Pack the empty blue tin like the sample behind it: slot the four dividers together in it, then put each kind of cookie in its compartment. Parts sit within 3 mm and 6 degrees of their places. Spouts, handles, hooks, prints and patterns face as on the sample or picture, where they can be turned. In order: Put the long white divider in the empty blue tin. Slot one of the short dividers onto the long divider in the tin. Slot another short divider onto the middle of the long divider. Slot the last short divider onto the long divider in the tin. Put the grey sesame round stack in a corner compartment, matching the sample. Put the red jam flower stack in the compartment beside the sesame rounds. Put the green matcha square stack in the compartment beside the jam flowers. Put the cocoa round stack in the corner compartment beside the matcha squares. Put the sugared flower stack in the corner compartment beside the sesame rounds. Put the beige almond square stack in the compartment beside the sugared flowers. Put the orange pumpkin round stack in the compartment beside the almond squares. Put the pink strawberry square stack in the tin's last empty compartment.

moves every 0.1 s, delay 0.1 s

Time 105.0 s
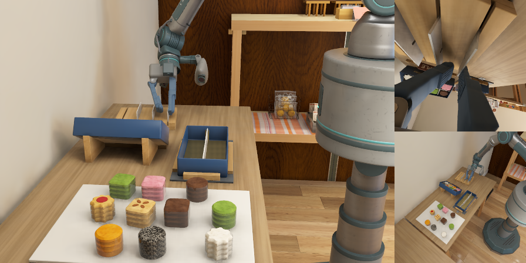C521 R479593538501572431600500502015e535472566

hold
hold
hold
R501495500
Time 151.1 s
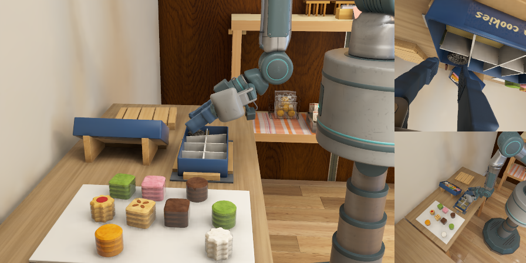C521 R495588492421561505493499400045e553454493

hold
R502494500
R504488500500500500478
R511483499500500498500
R519482498500500496500
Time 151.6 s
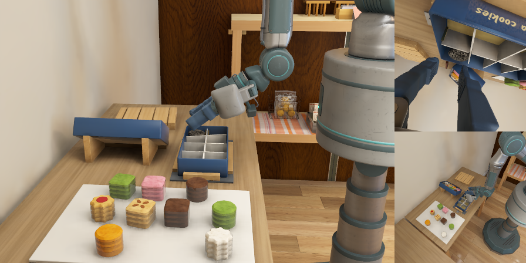C521 R496585492421562505493499400041e554452494

R528489496500500494500
R533499496500500492500
R526504497500500494500
R516504498500500496500
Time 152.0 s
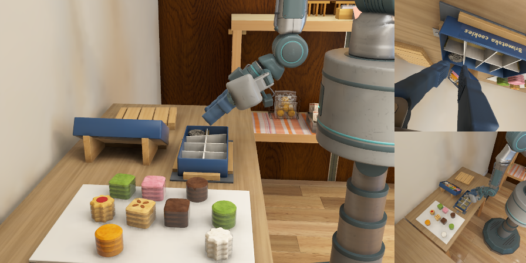C521 R506582490427568505493500400023e561444493

R509503500
hold
R502499500
hold
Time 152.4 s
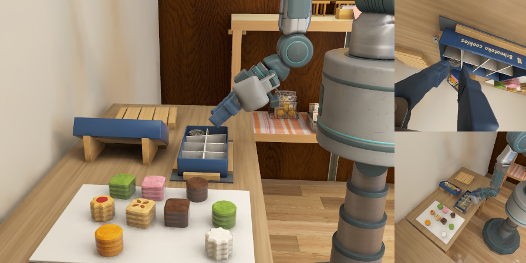C521 R510584490429570505493500400023e563444492

hold
hold
R501503501
R502508500
R502512500
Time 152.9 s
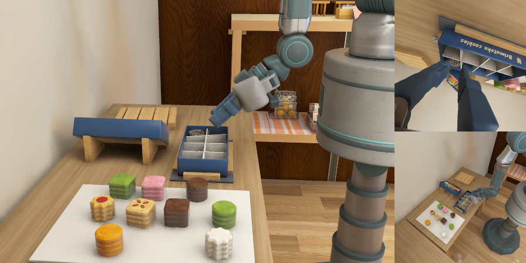C521 R510584489429570505493500400023e562444491

R502514499
R502513500
R502510500500500500500
R502505501
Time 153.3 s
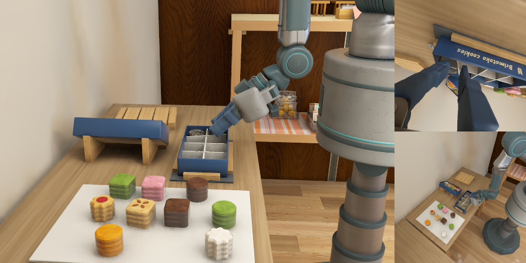C521 R510590489429570505493500400023e559450488

hold
R501499502
R501499502500500500477
hold
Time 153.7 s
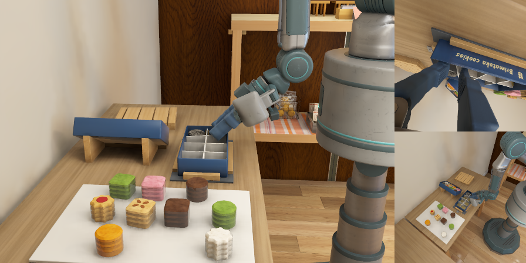C521 R510592489429570505493500400023e558452488

hold
hold
R502498500500500500512
hold
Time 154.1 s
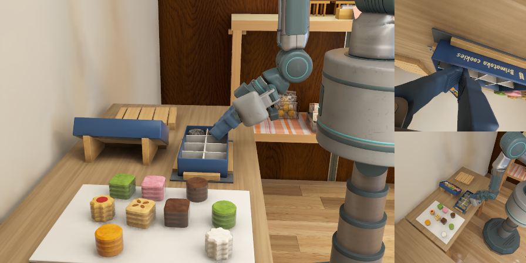C521 R510592489429571505493500400000e558452488

hold
R501499501
hold
R501496500
R501492499
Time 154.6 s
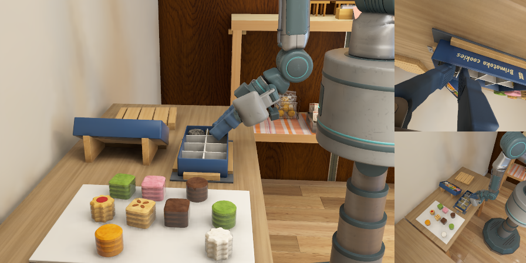C521 R511592489429571505493500400012e558452488

R501484499
R501478500
R501474500
R501474501
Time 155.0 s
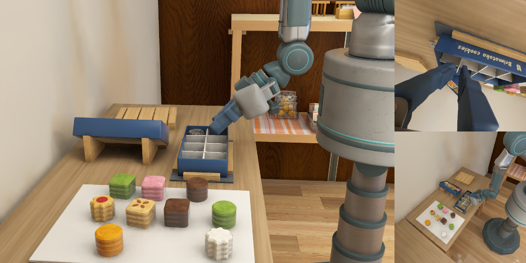C521 R511587489429571505493500400012e561446490

R501479501
R501487500
R501493500
hold
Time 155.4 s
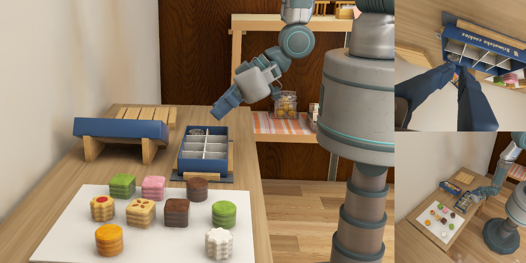C521 R511578489429571505493500400012e566439494

R501498501
hold
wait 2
R498498495
R494499489500499501500
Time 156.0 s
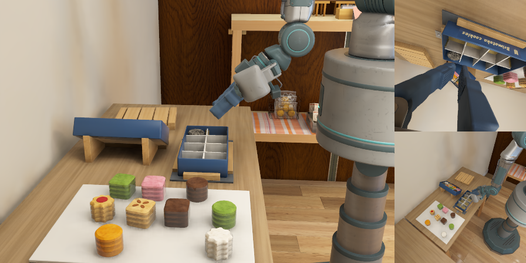C521 R510578489429571505493500400012e567438494

R488499479500498501500
R483499470500497501500
R477498461500495502500
R474499456500495502500
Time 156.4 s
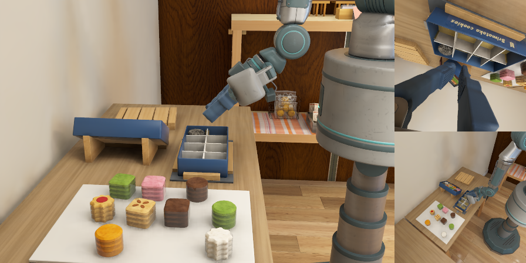C521 R505578481429570504495500400012e567440491

R472499454500495502500
R473499453499495502540
R473498454499494502540
R473498454499494502540
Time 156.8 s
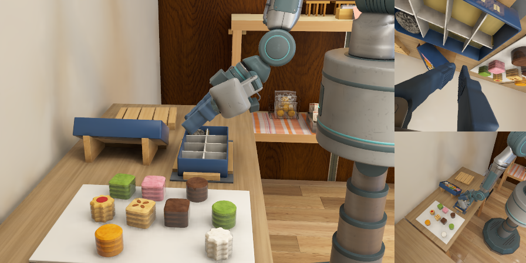C521 R493578461427568499502501400012e566446485

R473498454499494502538
R472498453499495503500
R472498453499495503500
R473498453499494502500
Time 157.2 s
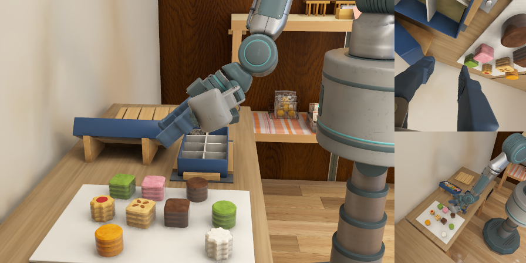C521 R480578442425566493510500400053e564453480

R473498454499494502500
R473498455499495502500
R474500456499495503500
R475501459499495503500
